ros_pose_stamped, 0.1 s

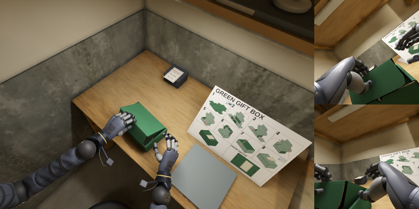R 533 -123 986, 72 63 -29, 62 -40 67, 52, tips 15 13 124, 21 80 125, 4 81 125, -13 81 122, -27 82 109. L 547 31 996, 69 -25 -68, -64 23 -73, 24, tips 15 -30 123, 21 -68 125, 4 -69 125, -13 -69 121, -27 -70 109. Base. Camera 242 -206 1714, 53 20 -83, 40 -92 3
right_pose: {position: {x: 0.5326, y: -0.1225, z: 0.9856}, orientation: {x: 0.589, y: 0.547, z: 0.594, w: 0.018}}
right_gripper: {position: 0.0521}
right_thumb: {thumb_x: 0.0154, thumb_y: 0.0134, thumb_z: 0.1245}
right_index: {index_x: 0.0207, index_y: 0.0801, index_z: 0.1254}
right_middle: {middle_x: 0.0041, middle_y: 0.0808, middle_z: 0.1251}
right_ring: {ring_x: -0.0127, ring_y: 0.0812, ring_z: 0.1217}
right_little: {little_x: -0.0274, little_y: 0.0824, little_z: 0.1092}
left_pose: {position: {x: 0.5468, y: 0.0308, z: 0.9957}, orientation: {x: -0.525, y: 0.751, z: -0.328, w: 0.230}}
left_gripper: {position: 0.0237}
left_thumb: {thumb_x: 0.0151, thumb_y: -0.0299, thumb_z: 0.1233}
left_index: {index_x: 0.0211, index_y: -0.0680, index_z: 0.1252}
left_middle: {middle_x: 0.0042, middle_y: -0.0692, middle_z: 0.1249}
left_ring: {ring_x: -0.0126, ring_y: -0.0690, ring_z: 0.1214}
left_little: {little_x: -0.0270, little_y: -0.0705, little_z: 0.1093}
base: {forward: 0.0000, left: 0.0000, turn_left: 0.000}

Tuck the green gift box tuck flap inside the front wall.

right_pose: {position: {x: 0.5330, y: -0.1226, z: 0.9854}, orientation: {x: 0.590, y: 0.547, z: 0.594, w: 0.018}}
right_gripper: {position: 0.0520}
right_thumb: {thumb_x: 0.0150, thumb_y: 0.0128, thumb_z: 0.1237}
right_index: {index_x: 0.0206, index_y: 0.0803, index_z: 0.1254}
right_middle: {middle_x: 0.0041, middle_y: 0.0815, middle_z: 0.1252}
right_ring: {ring_x: -0.0128, ring_y: 0.0810, ring_z: 0.1217}
right_little: {little_x: -0.0272, little_y: 0.0833, little_z: 0.1092}
left_pose: {position: {x: 0.5478, y: 0.0303, z: 0.9948}, orientation: {x: -0.525, y: 0.750, z: -0.328, w: 0.232}}
left_gripper: {position: 0.0087}
left_thumb: {thumb_x: 0.0161, thumb_y: -0.0389, thumb_z: 0.1203}
left_index: {index_x: 0.0202, index_y: -0.0609, index_z: 0.1235}
left_middle: {middle_x: 0.0042, middle_y: -0.0656, middle_z: 0.1243}
left_ring: {ring_x: -0.0126, ring_y: -0.0630, ring_z: 0.1214}
left_little: {little_x: -0.0270, little_y: -0.0655, little_z: 0.1093}
